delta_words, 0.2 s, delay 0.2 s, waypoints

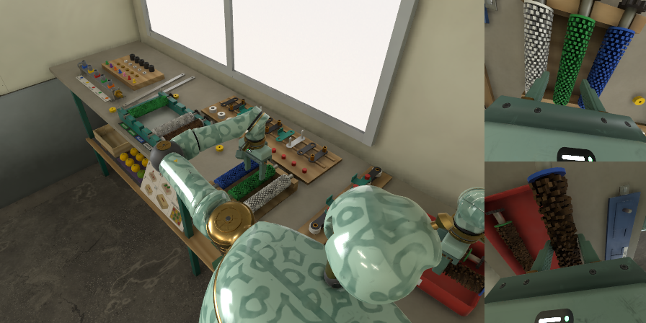R 493 755 471, 0 100 0, -71 0 -71, 47. L 31 791 855, 1 100 -1, -68 1 73, 60. Base. Camera 888, -1 66 75, 100 2 0

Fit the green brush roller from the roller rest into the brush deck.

R right 10 down 13 away 46 cw 1 close 18 L left 9 down 33 cw 1 B500500500
